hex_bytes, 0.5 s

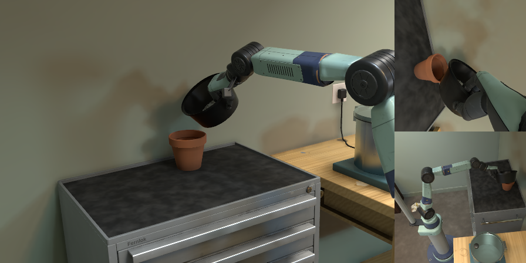R 72 348 1477, 21 81 54, -85 -12 52, 0, tips 16 36 124, 21 50 125, 2 47 123, -13 47 121, -26 52 110. Camera 571, -1 28 96, 100 4 0

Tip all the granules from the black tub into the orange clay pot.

78E92689B9F445A701FFF8008008008008008008008008007FE80C80F7F27FD7FC
